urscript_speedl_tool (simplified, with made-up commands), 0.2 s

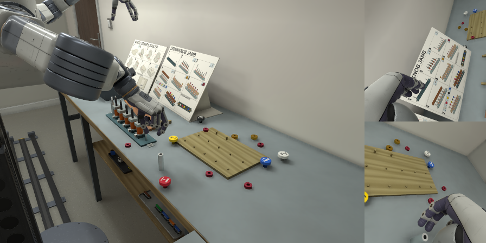R -98 383 761, 0 100 0, 99 0 -14, 27, tips 14 26 124, 24 68 126, 7 68 125, -10 40 66, -21 39 59. L -299 76 1419, 0 100 0, -97 0 24, 96, tips 15 12 123, 21 -106 124, 4 -106 125, -13 -107 122, -28 -104 102. Base. Camera 509, 0 42 91, 100 1 0

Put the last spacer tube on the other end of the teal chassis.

right: speedl(in_tool([-0.117, 0.097, 0.094, 0.00, 0.00, 0.36]), a=5)
right: rq_move(184)
right: set_thumb([0.000, 0.000, 0.000])
right: set_index([0.000, 0.000, 0.000])
right: set_middle([0.000, 0.000, 0.000])
right: set_ring([0.000, 0.000, 0.000])
right: set_little([0.000, 0.000, 0.000])
left: speedl(in_tool([0.000, 0.000, 0.000, 0.00, 0.00, 0.00]), a=5)
left: rq_move(0)
left: set_thumb([0.000, 0.000, 0.000])
left: set_index([0.000, 0.000, 0.000])
left: set_middle([0.000, 0.000, 0.000])
left: set_ring([0.000, 0.000, 0.000])
left: set_little([0.000, 0.000, 0.000])
set_base([0.000, 0.000, 0.00])
